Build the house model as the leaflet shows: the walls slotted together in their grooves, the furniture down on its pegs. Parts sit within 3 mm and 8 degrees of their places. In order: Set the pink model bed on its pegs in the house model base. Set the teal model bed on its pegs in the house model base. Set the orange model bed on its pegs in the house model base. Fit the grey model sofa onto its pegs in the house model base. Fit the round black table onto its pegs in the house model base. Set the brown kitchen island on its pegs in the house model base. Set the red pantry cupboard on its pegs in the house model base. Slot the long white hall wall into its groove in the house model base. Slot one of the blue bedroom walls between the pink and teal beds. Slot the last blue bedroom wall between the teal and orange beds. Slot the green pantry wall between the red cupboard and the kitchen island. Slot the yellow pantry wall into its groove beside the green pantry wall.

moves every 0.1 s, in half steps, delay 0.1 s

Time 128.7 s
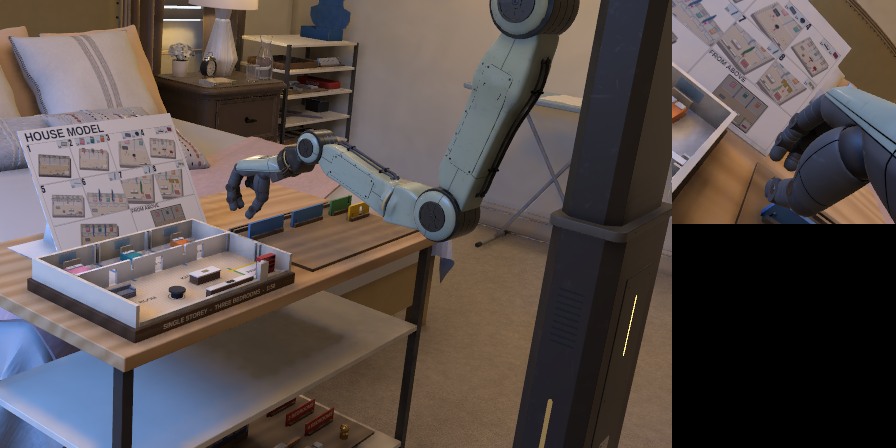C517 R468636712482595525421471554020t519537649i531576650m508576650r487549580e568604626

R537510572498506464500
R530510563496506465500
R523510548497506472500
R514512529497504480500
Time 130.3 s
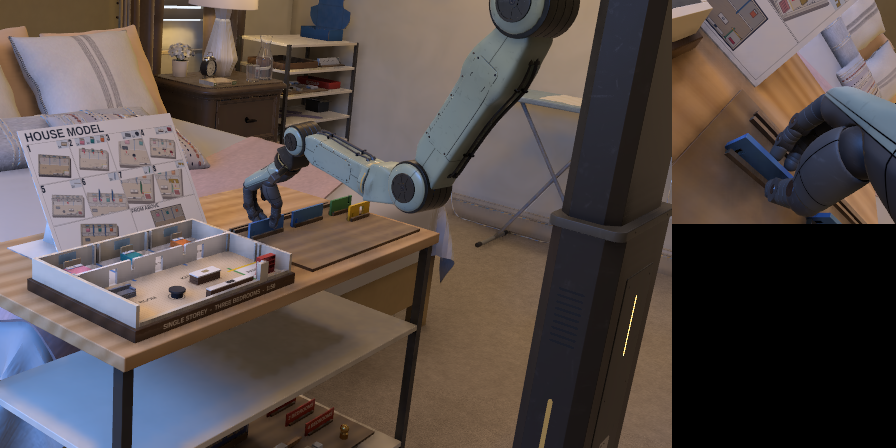C517 R479649731516596521419500559020t519537649i531576650m508576650r487549580e556597642

hold
hold
Rt500503500i500497500m500499500
Rt500506500i500494500m500495500
hold
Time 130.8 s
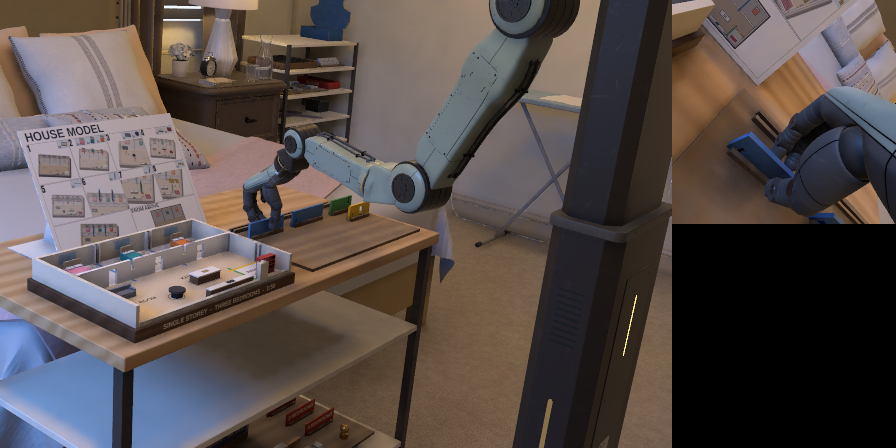C517 R478650731515596522419500559018t520538649i531575650m508575650r487549580e556597642

Rt500505500i500494500m500495500
Rt500505500i500494500m500495500
Rt500505500i500494500m500495500
Rt500505500i500494500m500495500
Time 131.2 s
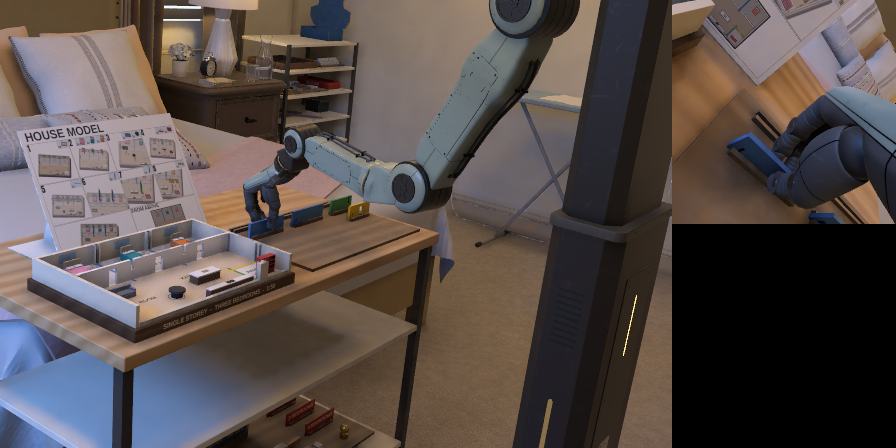C517 R479650731515596522419500559005t520544649i531567651m508569650r487549580e556597642

Rt500500499i499499499m500495500
Rt500507498i498495498m500498499r500500499
Rt501513495i498493497m499496497r500500497
Rt502519494i498491497m499495497r500500496
